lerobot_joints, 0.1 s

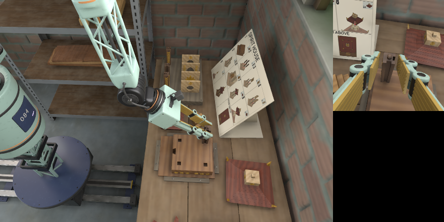R joints 7 49 122 -9 -40 2, 916 -77 143, 75 1 -66, 0 -100 -1, 38. Torso joints 202. Camera 812 -578 941, -5 59 -81, 100 6 -2
{"j1.pos": 7.2, "j2.pos": 49.0, "j3.pos": 122.2, "j4.pos": -9.0, "j5.pos": -40.2, "j6.pos": 2.2, "grip.pos": 22, "t1.pos": 202.4}

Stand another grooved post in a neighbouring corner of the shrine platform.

{"j1.pos": 7.2, "j2.pos": 48.5, "j3.pos": 122.6, "j4.pos": -9.0, "j5.pos": -40.1, "j6.pos": 2.3, "grip.pos": 22, "t1.pos": 202.4}
